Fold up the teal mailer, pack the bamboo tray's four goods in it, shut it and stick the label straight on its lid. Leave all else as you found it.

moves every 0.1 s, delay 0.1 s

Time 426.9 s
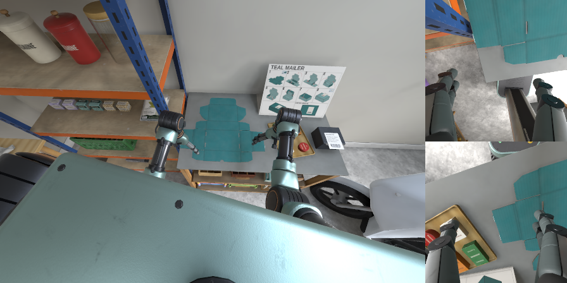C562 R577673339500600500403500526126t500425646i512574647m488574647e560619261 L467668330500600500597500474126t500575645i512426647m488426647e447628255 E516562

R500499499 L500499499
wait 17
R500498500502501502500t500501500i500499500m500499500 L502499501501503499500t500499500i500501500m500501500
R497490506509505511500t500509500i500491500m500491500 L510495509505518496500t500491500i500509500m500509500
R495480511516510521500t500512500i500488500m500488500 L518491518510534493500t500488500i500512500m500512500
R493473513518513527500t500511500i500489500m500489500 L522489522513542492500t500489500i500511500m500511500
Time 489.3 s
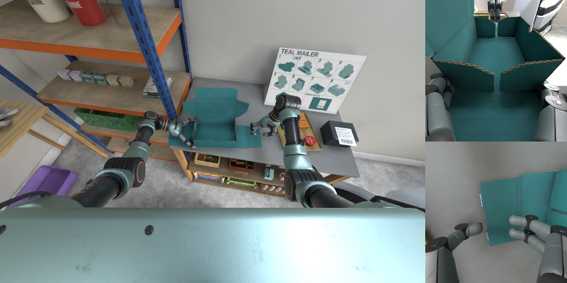C560 R566667359478597501403478506040t500471630i512528631m488528631e576618279 L482668361589545498496505400126t500581642i512421642m488422644e437612288 E500560

R486504499
R488496500
R493493499500500502500
R495488500500500503500t500505499
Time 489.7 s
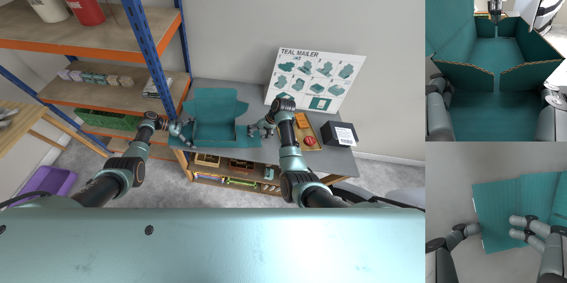C560 R562669358478598501403478506044t500467631i512528631m488528631e573619278 L481668361589545498496505400126t500581642i512421642m488422644e437612288 E500560

R494483500500500504500t500507498
R492480500501500507500t500508497
R490481499501500511500t500509497 Li500515505
R488482499501500513500t500510497
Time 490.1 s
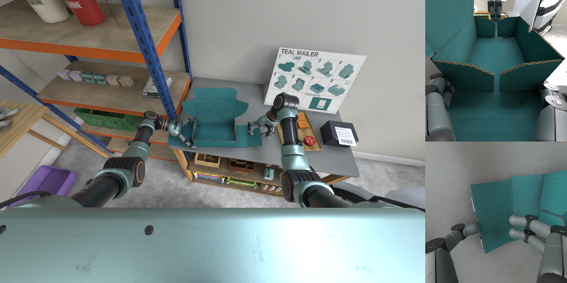C560 R561663359473596502404473506045t500466631i512528631m488528631e575618279 L481668361589545498496505400126t500580642i512421642m488422644e436612288 E500560

R486484499501500513500t500510497
R481484500501500513500t500509498
R480486500501500513500t500507499
R499494500t500503501
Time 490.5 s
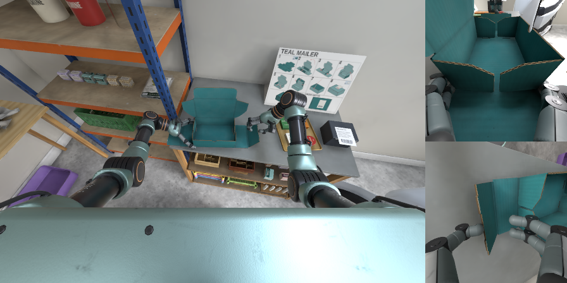C560 R556656359457590503410457506037t500474627i512528631m488528631e578618279 L481668361589545498496505400126t500580642i512421642m488422644e436612288 E500560

R521504499500500502500t500501502
R530513498500500499500t500499502
R527519498500500498500t500496502
R517526499t500495501
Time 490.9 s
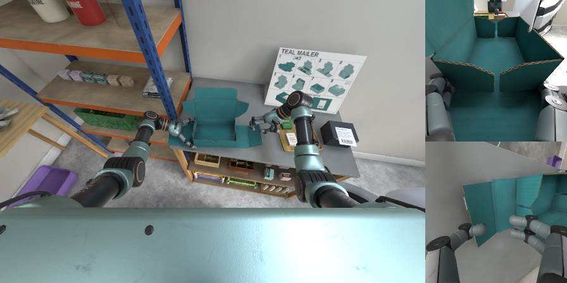C560 R561657359452588503413452506035t500476628i512528631m488528631e584617278 L481668361589545498496505400126t500580642i512421642m488422644e437612288 E500560

R505526499 Lt500480507i500516506m500514505
R494517499t500497500
R486504500500500500500
R479495500500500504500
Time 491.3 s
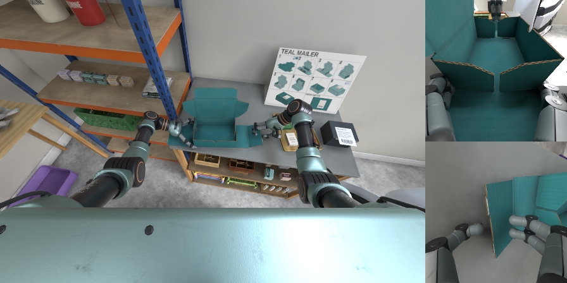C560 R565667358453588503412453506039t500472629i512528631m488528631e585617277 L481668361589545498496505400126t500581642i512421642m488422644e437612288 E500560

R474489501501500509500
R475481500501500515500
R478474500502500520500
R480471500502500523500
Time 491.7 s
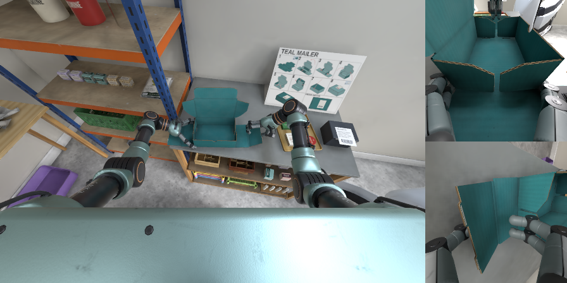C560 R554662359442581504419442505040t500470629i512528631m488528631e583617277 L482668361589545498496505400126t500581642i512421642m488422644e437612288 E500560

R480470500502500525500
R478471500502500524500
R476473501501500521500t500502501
R472476501501500516500
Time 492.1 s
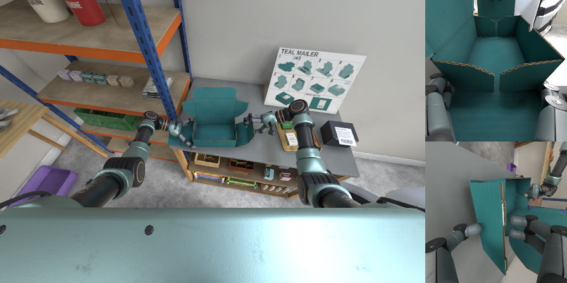C560 R545650359418557505443418504041t500470629i512528631m488528631e585617276 L481668361589545499496505400126t500581642i512421642m488422644e436612288 E500560

R468480501501500510500 Li500517506
R464488500
R468495500
R498497499500500502500
